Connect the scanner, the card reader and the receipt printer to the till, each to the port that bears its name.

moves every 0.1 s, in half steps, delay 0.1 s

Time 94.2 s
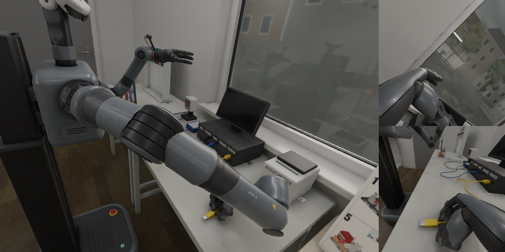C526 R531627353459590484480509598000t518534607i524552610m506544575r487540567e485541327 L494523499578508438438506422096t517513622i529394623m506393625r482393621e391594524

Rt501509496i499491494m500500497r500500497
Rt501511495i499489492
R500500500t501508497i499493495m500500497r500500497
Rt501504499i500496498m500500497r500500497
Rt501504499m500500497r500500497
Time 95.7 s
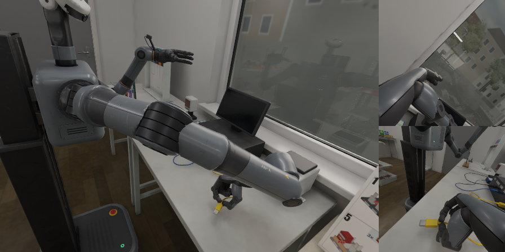C526 R535616354471591470437505577000t517534607i524550609m506544567r487542559e490540333 L495523500578508438438505422096t517513622i529394623m506393625r482393621e391594524

R516488506504428498500i500495497m500500501
R516490506503430496500t501506498i500494496e515484526
R516494506503430496500t501507498m500500499e510480522
R517494507504430498500t501507497i499493495
R516496506504430498500t501508496r500501499
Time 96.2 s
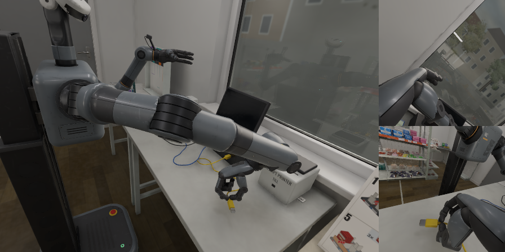C526 R540613356496593462403505523000t517535608i524550609m506544568r487541560e495538340 L495523500578508438438506422096t517513622i529394623m506393625r482393621e391594524

R517498503505430497500t502509496i500492495m500500499
R517500503505430497500t502507497i500494496m500501498r500501498
R518500505505432496500t502508497i500493496m500500497r500501498
R520502504505432496500t502509496i499492494m500500497r500501498
R520502504504432498500t502508496i500493495m500501498r500500498
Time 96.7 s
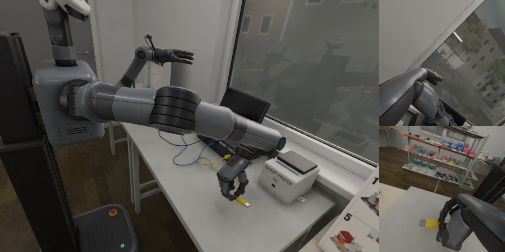C526 R546613357520594472409507459000t517535608i524550609m506544566r487542558e494533340 L495523499578508438438506422096t517513622i529394623m506393625r482393621e391594524

R521502503504430498500t501505498i499494497
R524504504505430497500t501506497i499494496r500500499
R527506505505430497500t501506498e481484478
R529508506505430496500t501505498i499495497m500499501r500500501
R537508509506432495500
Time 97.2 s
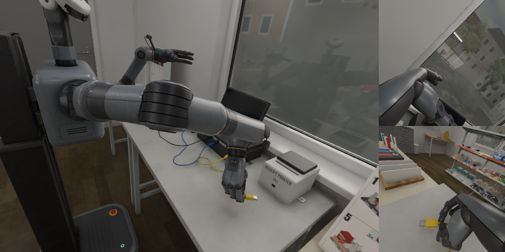C526 R553614359533594494453511413000t516535608i524550609m506545564r486543556e489530335 L495523499578508438438506422096t517513622i529394623m506393625r482393621e391594524

R542512509507434497500t502506497i500494496
R545514512505442497500m500500501
R545516512505454496500m500500502r500499501
R534510510505472496500r500499502
R515504504502488499500t502507497i500493496
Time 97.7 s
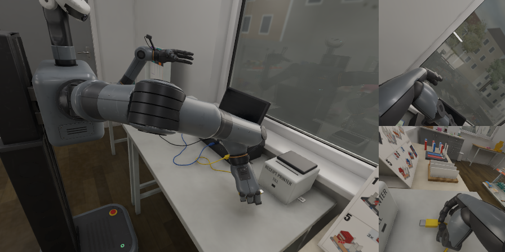C526 R564618363532593517507516402000t517535608i524550609m506544565r487542558e486529330 L495523499578508438438506422096t517513622i529394623m506393625r482393621e391594524

Ri500493495
Rm500500499r500501499
Rt501506497i499494496m500500498r500501498
R510500506
R526502517m500501498
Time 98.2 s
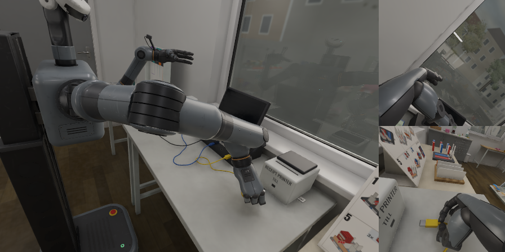C526 R566618363531593520512517402000t516535608i524550609m506544565r486543558e486529330 L495523499578508438438506422096t517513622i529394623m506393625r482393621e391594524

R537502522r500500499
R540502523499498498500
R534500521
R525500515
R515500508
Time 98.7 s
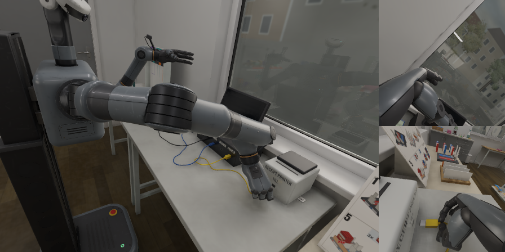C526 R575619369532593520513516402000t516535608i524550609m506545564r486543557e492532337 L495523500578508438438505422096t517513622i529394623m506393625r482393621e391594524

hold
hold
hold
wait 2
R502498499498502501500
R504498500
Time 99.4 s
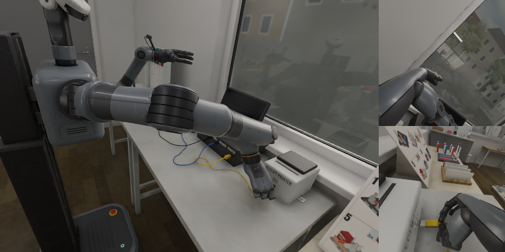C526 R576619369532593520513516402000t516535608i524550609m506545564r486543557e493532339 L495523499578508438438506422096t517513622i529394623m506393625r482393621e391594524

R505498502
R504500505
R504500505
R504500503
R505498502e504494509
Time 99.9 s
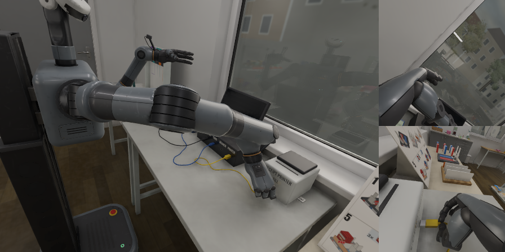C526 R578619370532593519512516402000t516535608i524550609m506545564r486543557e494533340 L495523499578508438438506422096t517513622i529394623m506393625r482393621e391594524

R505498502
R506498504
R506500504t502507497
R507500506i500493495
R507500506t503508497i500492495
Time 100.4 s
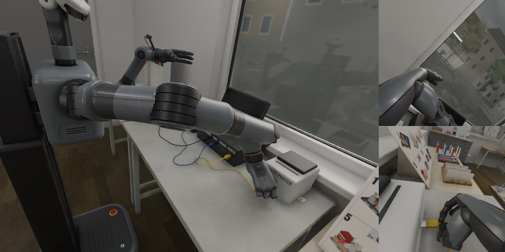C526 R579618370532593518512515402000t516535608i524549609m506545564r486543557e495532342 L494523499578508438438506422096t517513622i529394623m506393625r482393621e391594524

R505500506500500500500t503509496
R505500506i499491494m500499501
R508500507t503510496r500500501
R511500508t503510495i499490493
R511500508t503511495i499489493
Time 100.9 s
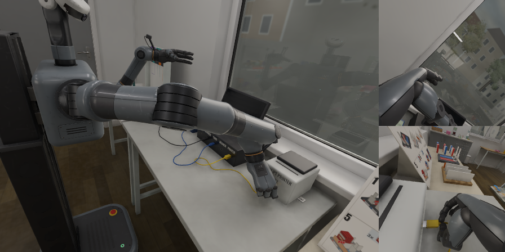C526 R579618370531593518511515402000t515536607i524550609m506545564r486543557e495533343 L494523499578508438438506422096t517513622i529394623m506393625r482393621e391594524

R501502502500500500500 B500500500
R500500504
hold
Ri499489492m500501499r500500499
hold
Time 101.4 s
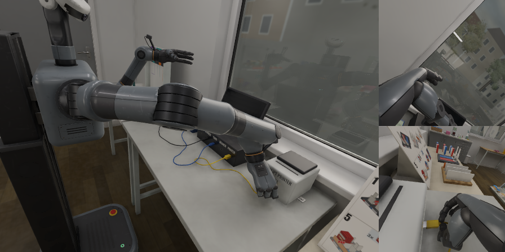C526 R580618370532593518511515402000t515536608i524549609m506544564r486543558e495533343 L495523499578508438438506422096t517513622i529394623m506393625r482393621e391594524

hold
R500500504t504512494
R499498507t505515492i499485489
R497498508t505516491i499485488
R496498511i499484488
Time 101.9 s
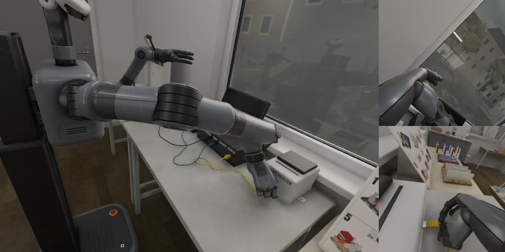C526 R579618371531593518511515402000t515536608i524550609m506545564r486543557e495533343 L495523499578508438438506422096t517513622i529394623m506393625r482393621e391594524

R496496511t505517491i499484487
R501496511t505518490i499483486
R505496511
R509498514
R511498515
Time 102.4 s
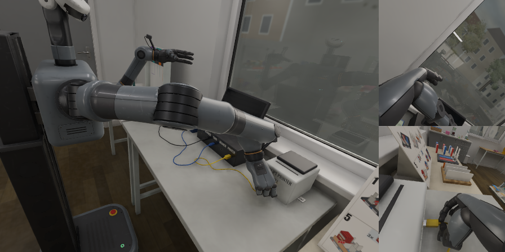C526 R579618371531593517510515402000t515537608i524550609m506545564r486543557e495533343 L495523499578508438438506422096t517513622i529394623m506393625r482393621e391594524

R512498516
R514498520 L502502504
R517498521
R517498521
R517498523502496499500 L503502505
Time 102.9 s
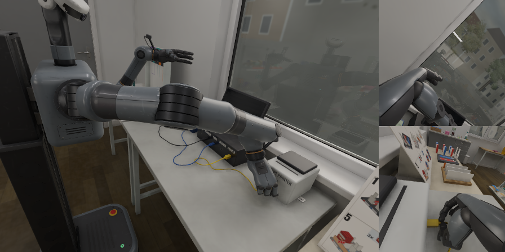C526 R580618372531594517510514402000t515537607i524550609m506545564r486543557e496533345 L494523499578508438438506422096t517513622i529394623m506393625r482393621e391594524

R521498525
R525498528
R528498531
R506506504500500500500 B500500500
R505506502
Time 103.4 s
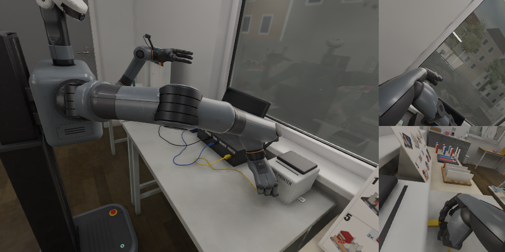C526 R580618372531594517510514402000t515538607i524551609m506545564r486543557e497534346 L493522498578508438437506422096t517513622i529394623m506393625r482393621e391594524

hold
hold
hold
hold
R501504502 L505502502
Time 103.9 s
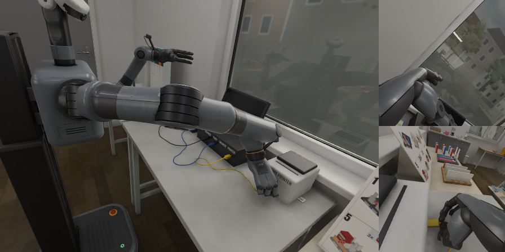C526 R580618372531594516509514401000t515538607i524550609m506545564r486543557e497534345 L494523499578508438438506422096t517513622i529394623m506393625r482393621e391594524

R495504498
hold
R495504498
hold
hold
R500500500500500500500 B500500500
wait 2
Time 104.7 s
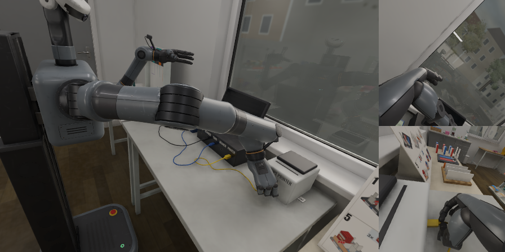C526 R580618372531594517510514402000t515538607i524550609m506545564r486543557e496533344 L495523499578508438438505422096t517513622i529394623m506393625r482393621e391594524

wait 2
Rt504511494i499489491m500499502r500500501
Rt502495500i501508499m500498506r500499505
Rt502482501i502525501m500499507r500498508
Rt502477503i503529502m500499508r500500507
Rt501480503m500500506r500499505
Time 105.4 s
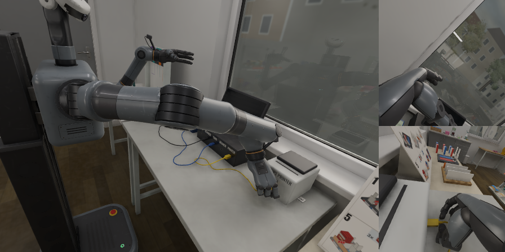C526 R580618372531594517510514402010t517528608i526565609m506544570r487541563e496533344 L495523499578508438438506422096t517513622i529394623m506393625r482393621e391594524

Rt500490500i501509500r500499503
Ri500502500
R497498499
R489480496
R475456490498500496500
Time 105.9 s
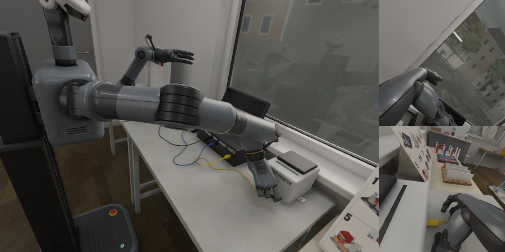C526 R580618372531594517510514402032t517513609i527579610m506543575r487540567e496533344 L495523499578508438438505422096t517513622i529394623m506393625r482393621e391594524

R452440483498500487500
R429434476500502478500
R417432471500502478500
R416430472499500483500
R420432472498500490500
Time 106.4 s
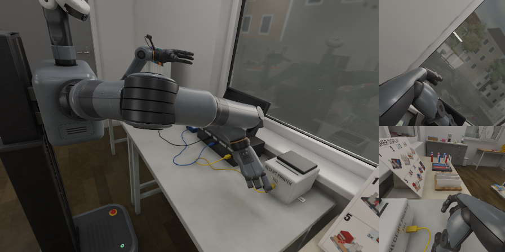C526 R564601366544588516511513401032t517513609i527579610m506543575r487540567e483526329 L495523499578508438438506422096t517513622i529394623m506393625r482393621e391594524

R425434474496500495500
R437442479495500498500 L500500500
R453454485496500500500
R473474491
hold
